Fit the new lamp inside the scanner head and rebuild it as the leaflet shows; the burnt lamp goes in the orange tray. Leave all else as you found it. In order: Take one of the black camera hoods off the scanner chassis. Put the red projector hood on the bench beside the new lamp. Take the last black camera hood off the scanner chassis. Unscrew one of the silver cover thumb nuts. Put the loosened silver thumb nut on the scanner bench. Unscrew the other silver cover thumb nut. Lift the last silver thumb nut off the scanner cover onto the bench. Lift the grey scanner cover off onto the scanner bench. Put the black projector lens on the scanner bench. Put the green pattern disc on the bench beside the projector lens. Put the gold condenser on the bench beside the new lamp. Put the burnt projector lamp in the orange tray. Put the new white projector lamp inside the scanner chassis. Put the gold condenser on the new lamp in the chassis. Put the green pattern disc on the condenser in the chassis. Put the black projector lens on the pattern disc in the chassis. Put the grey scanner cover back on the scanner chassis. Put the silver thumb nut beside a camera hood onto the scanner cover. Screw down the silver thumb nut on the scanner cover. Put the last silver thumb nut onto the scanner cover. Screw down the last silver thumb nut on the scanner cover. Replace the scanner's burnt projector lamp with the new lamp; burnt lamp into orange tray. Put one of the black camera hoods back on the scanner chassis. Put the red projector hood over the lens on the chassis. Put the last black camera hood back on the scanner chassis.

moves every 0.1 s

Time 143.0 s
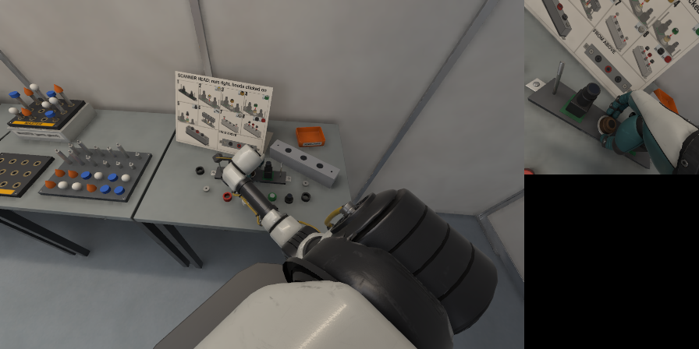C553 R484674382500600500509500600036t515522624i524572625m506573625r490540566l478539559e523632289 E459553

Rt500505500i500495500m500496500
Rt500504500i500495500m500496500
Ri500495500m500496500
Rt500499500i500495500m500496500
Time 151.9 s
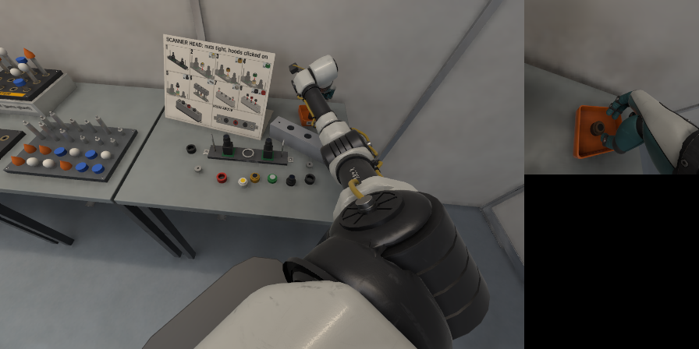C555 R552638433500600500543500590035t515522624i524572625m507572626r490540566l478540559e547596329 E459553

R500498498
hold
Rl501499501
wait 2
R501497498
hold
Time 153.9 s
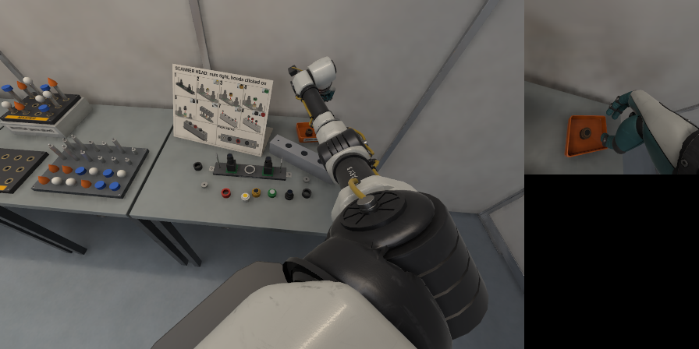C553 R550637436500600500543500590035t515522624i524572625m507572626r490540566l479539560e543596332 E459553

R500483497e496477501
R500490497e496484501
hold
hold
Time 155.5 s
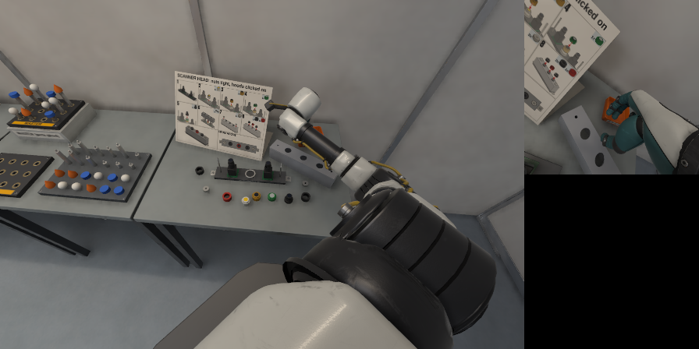C553 R524643404501600500510500600035t515522624i524572625m507572626r490540566l479539560e565607313 E459553

R465507458499484501500
R465508458500484501500
R465508457500483500500
R466509458499483500500
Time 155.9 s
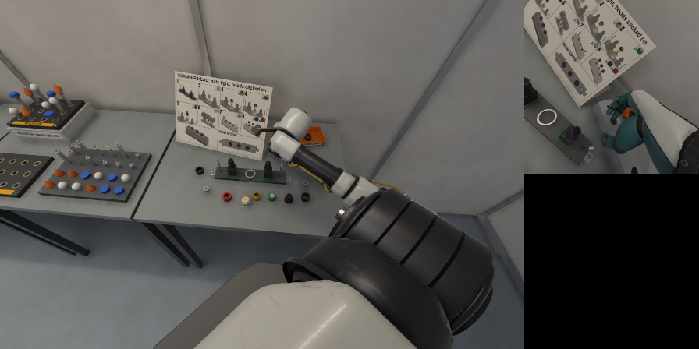C553 R510647387500600501486499599035t515522624i524572625m507572626r490540566l479539560e567612304 E459553

R466510458499484500500
R466512458499484500500
R466512459499485500500
R466514459500485500500
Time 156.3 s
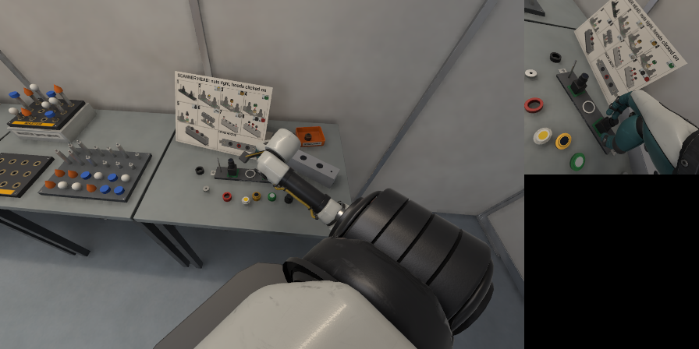C553 R496652369501600500464500593035t515522624i524572625m507572626r490540566l479539560e559624291 E459553

R467516460500486500500
R468519461499487500500
R470522463499488501500
R478524473500490501500
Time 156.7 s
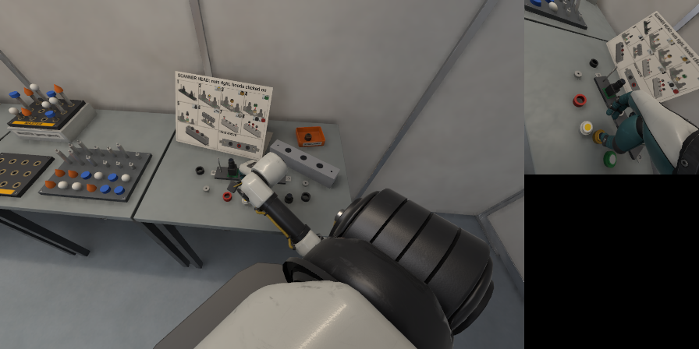C553 R484661354500600500447500585035t515522624i524572625m507572626r490540566l479539560e544633274 E459553

R486524483500493500500
R494516492
R498507497500499500500
R499501500
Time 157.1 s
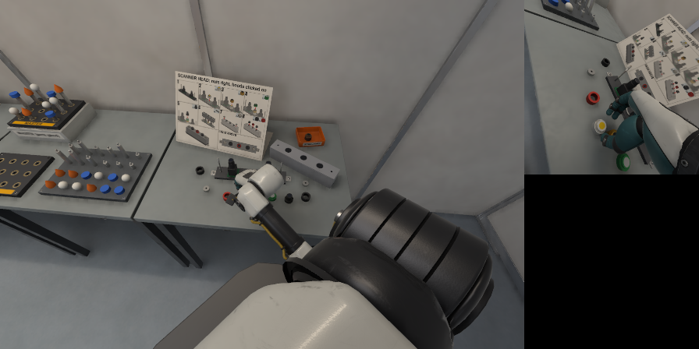C553 R482667351500600500443500582035t515522624i524572625m507572626r490540566l479539560e540635267 E459553

hold
hold
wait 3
R499500501
R498500501
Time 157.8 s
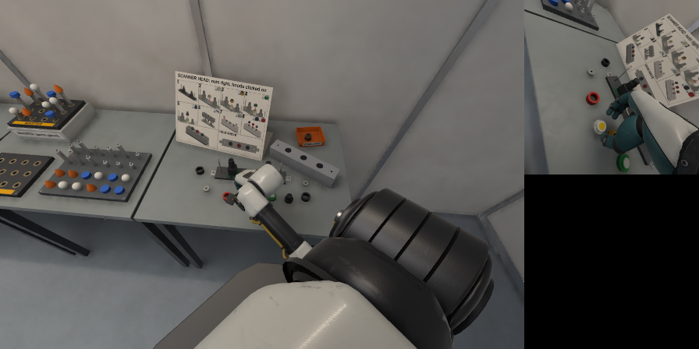C553 R481667351500600500443500582035t515522624i524572625m507572626r490540566l479539560e540635268 E459553

hold
hold
hold
R499508499t500497500i500503500m500503500
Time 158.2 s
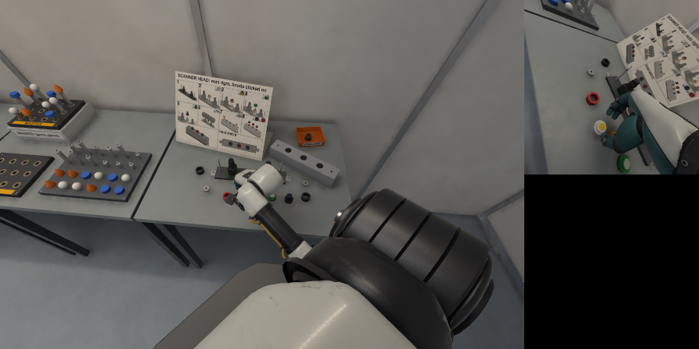C553 R481668351500600500443500582035t515522624i524572625m507572626r490540566l479539560e540635268 E459553

R498517499
R498521499
R499517500
R500511500
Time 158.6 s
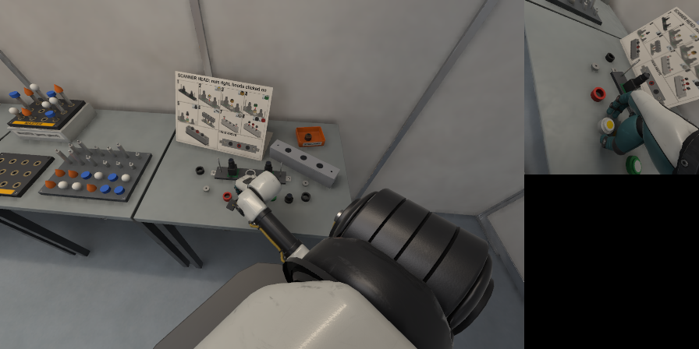C553 R481676351500600500443500582041t514519624i524575625m507575626r490540566l479539560e539635266 E459553

hold
R499500500
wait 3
Rt501506500i500495500m500494500
R499499499
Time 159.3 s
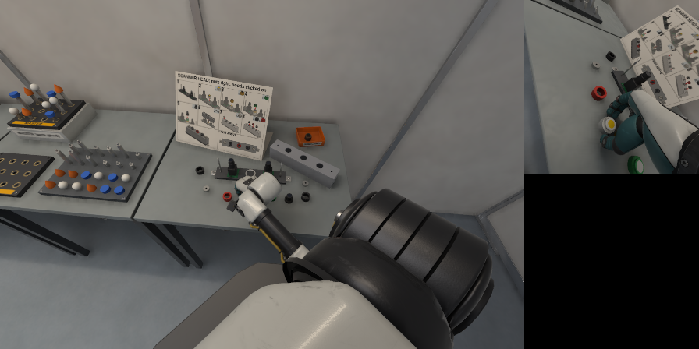C553 R481677351500600500443500582038t515520624i524574625m507574626r490540566l479539560e539635266 E459553

Ri500495500m500494500
Rt500504500i500495500m500494500
Rt500504500i500495500m500494500
Rt500499500i500495500m500499499
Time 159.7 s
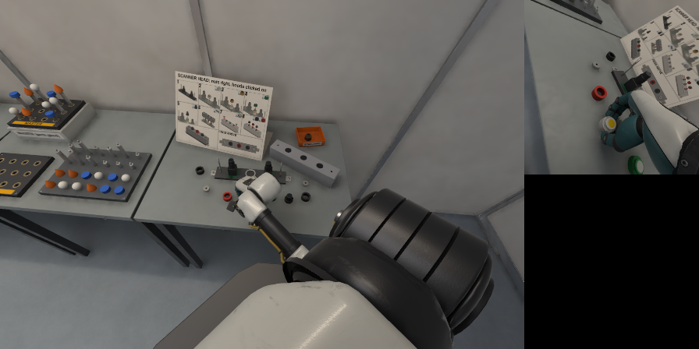C553 R481677351500600500443500582027t515525625i524567626m507567626r490540566l479539560e539635266 E459553

Rt500504499i500499499m500497498
Rt501512497i499497498m499495497r500500497l500501498
Rt501517496i499495499m499493498l501500497
Ri499494499r500500497l501500497
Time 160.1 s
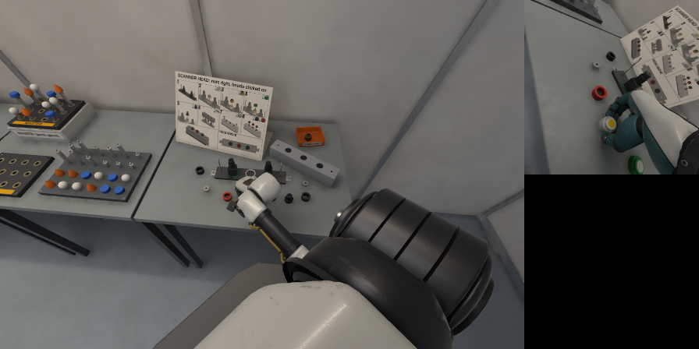C553 R481677351500600500443500582025t515526624i524567625m506566625r490540564l479539558e539635266 E459553

R499493501500501500500i499493499m500492498r500500497l501500497
R500483504500504500500r500500497
R500476513500509500500i499493498r500500497l500500498
R501476525500514500500r500500497l500500498
